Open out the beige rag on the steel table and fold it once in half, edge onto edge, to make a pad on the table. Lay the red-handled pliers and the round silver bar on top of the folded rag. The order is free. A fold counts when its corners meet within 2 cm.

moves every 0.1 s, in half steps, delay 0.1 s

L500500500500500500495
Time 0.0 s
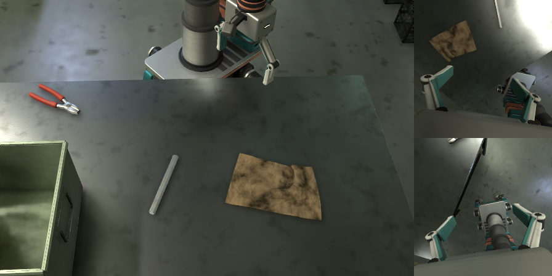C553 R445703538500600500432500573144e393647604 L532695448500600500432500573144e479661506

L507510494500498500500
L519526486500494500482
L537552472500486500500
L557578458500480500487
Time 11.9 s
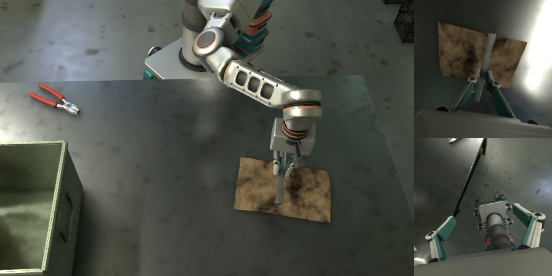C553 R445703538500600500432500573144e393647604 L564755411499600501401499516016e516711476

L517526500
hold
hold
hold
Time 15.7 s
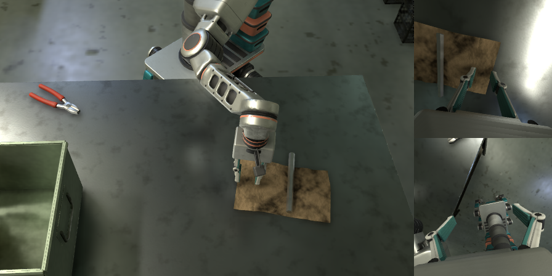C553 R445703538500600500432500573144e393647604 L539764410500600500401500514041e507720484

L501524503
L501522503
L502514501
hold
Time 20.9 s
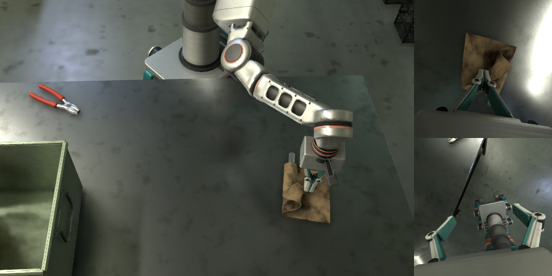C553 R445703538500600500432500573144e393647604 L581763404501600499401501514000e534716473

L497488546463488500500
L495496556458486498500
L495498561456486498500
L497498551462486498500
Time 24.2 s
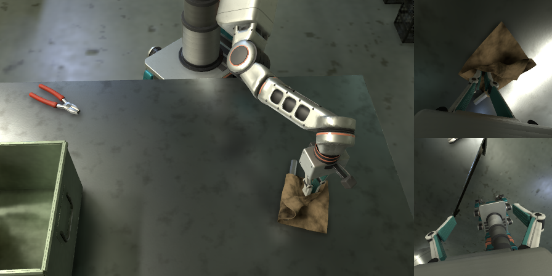C553 R445703538500600500432500573144e393647604 L582767403500600501405500468010e538718472

L512488485496510499500
L520486478494516498500
L525490475494520498500
L526496474492520499500
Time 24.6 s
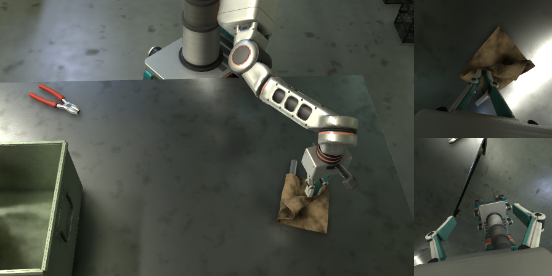C553 R445703538500600500432500573144e393647604 L584766401500600499404500473010e540716472

L523500475492518499500
L516500482494512500500
hold
L501500498
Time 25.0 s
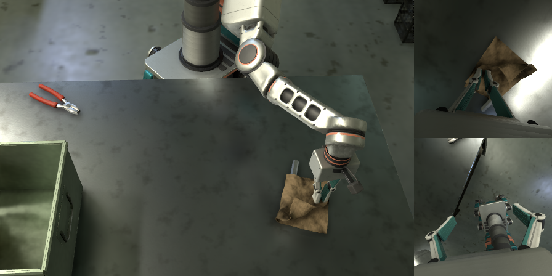C553 R445703538500600500432500573144e393647604 L588765396501600495401500483010e544715471

hold
hold
hold
L498484495498506499500
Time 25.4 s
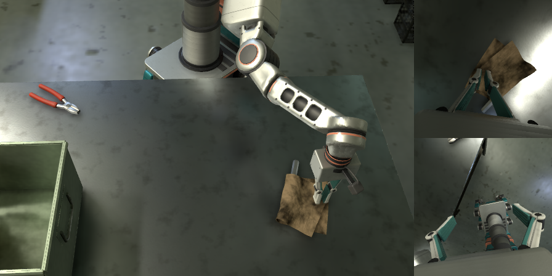C553 R445703538500600500432500573144e393647604 L588765396501600494401500484010e544715471

L492470488494512498503
L484466470490520498500
L477478454485526500497
L472492440482530502500
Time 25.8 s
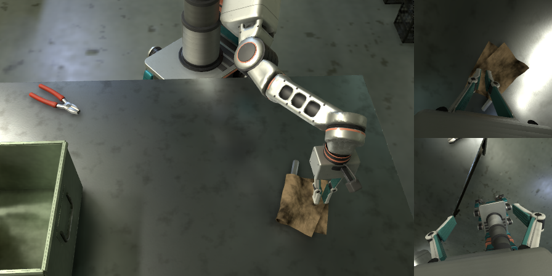C553 R445703538500600500432500573144e393647604 L586761393501600490400500493013e543713470

L469502432480530501489
L465508426480532503500
L463508425478532502500
L470508434480528501500
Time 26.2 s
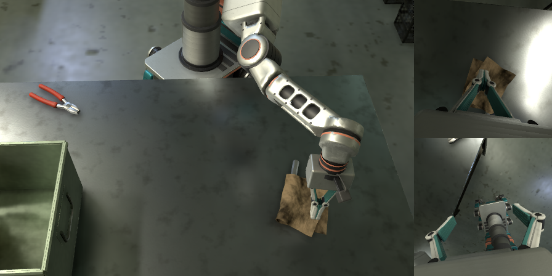C553 R445703538500600500432500573144e393647604 L580761380497598480401499512000e545709469

L477506450485520500500
L485504468490512503500
hold
hold
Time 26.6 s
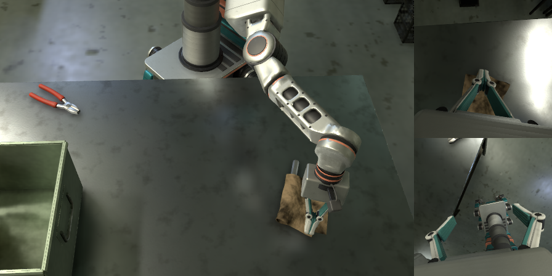C553 R445703538500600500432500573144e393647604 L576762372493596472403500524000e548706468

L498500499498500499500
hold
hold
L506514500
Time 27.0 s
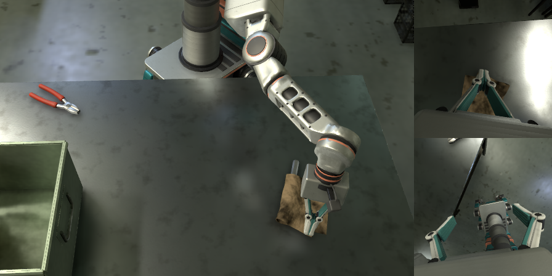C553 R445703538500600500432500573144e393647604 L576762372493596472403500524000e548706468

L513528501
L511534500
L506530500
L500518500
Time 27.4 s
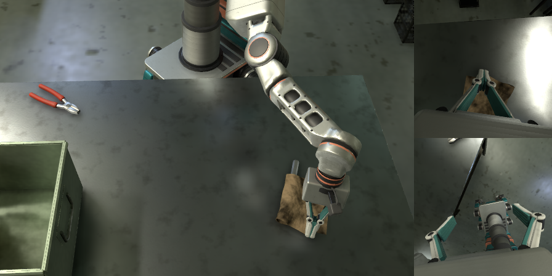C553 R445703538500600500432500573144e393647604 L578767372493596472403500524000e549707468

hold
hold
L500504500
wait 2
L506504500502496501500
L515506500501490503500
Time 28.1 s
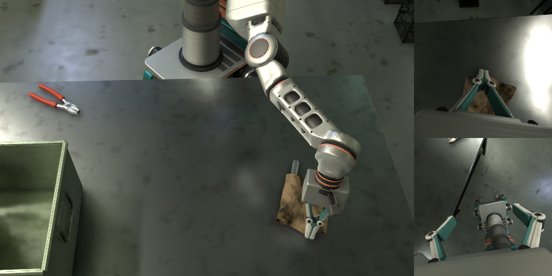C553 R445703538500600500432500573144e393647604 L578768372493596471403500524000e549708468

L526506500501484503500
L533506498499478502500
L532506500500478500500
L529506503500480500500
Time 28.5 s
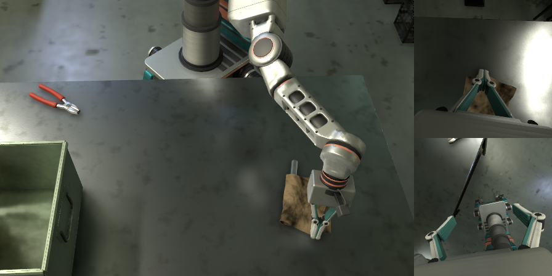C553 R445703538500600500432500573144e393647604 L582768372495596471401499514000e552707468

L524506505501484498500
L520506508501488498500
L514506508
hold
